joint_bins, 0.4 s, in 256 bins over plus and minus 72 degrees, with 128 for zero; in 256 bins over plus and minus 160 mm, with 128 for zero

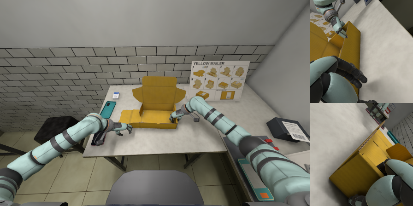R joints 37 34 -38 81 102 -81 -36, 459 -130 865, 1 0 -100, 4 100 0, 3, tips 13 29 104, 18 44 104, 7 45 104. L joints 16 53 -34 117 84 -64 -8, 360 172 898, 4 -6 -100, -39 92 -7, 33, tips 13 -17 104, 18 -62 106, 3 -63 105. Torso joints 336. Base. Head 0 46. Camera 90 2 1465, 67 0 -75, 0 -100 0

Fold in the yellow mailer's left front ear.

128 128 128 128 128 128 128 0 128 128 128 128 128 128 128 128 128 137 121 128 107 143 127 101 104 128 128 128 128 128 128 128 128 128 128 128 128 128 128 128
